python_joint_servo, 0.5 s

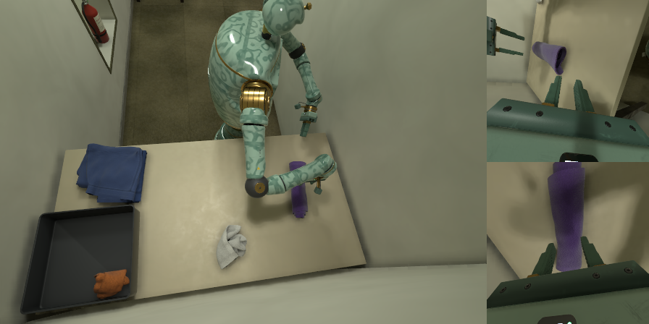R joints 18 62 -21 115 104 -119 146, 365 -381 124, -3 0 -100, -96 -29 2, 48. L joints 46 25 -79 95 99 -40 -121, 355 -84 81, -8 -85 -52, -15 52 -84, 25. Torso joints 385. Base. Camera 20 -831 1186, 3 43 -90, 99 14 10
right.servo_j([0.311, 1.077, -0.373, 2.002, 1.811, -2.083, 2.540])
right.gripper.move(0.048)
left.servo_j([0.800, 0.440, -1.375, 1.660, 1.727, -0.705, -2.107])
left.gripper.move(0.025)
torso.move(0.385)
base.move(0.000, 0.000, 0.000)

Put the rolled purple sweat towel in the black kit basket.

right.servo_j([0.307, 1.089, -0.392, 2.050, 1.783, -2.060, 2.686])
